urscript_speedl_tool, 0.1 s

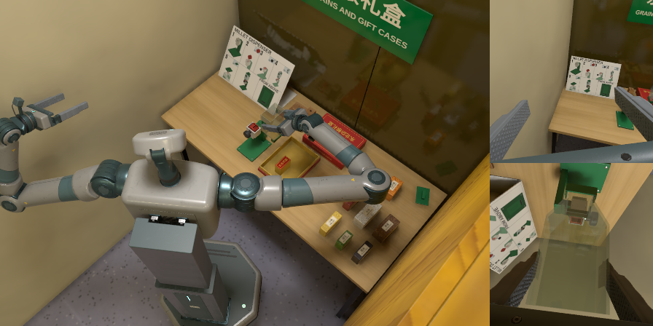R 54 1510 1076, -56 62 55, -70 0 -72, 89. L -688 1224 979, 55 37 75, 83 -24 -50, 128. Base. Camera 1848, -4 87 50, 100 4 0

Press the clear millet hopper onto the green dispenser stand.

speedl(in_tool([-0.131, 0.010, 0.175, 0.00, 0.00, 0.00]), a=5) # right
rq_move(97) # right
speedl(in_tool([0.000, -0.004, 0.001, 0.00, 0.00, 0.00]), a=5) # left
rq_move(0) # left
set_base([0.000, 0.000, 0.00])
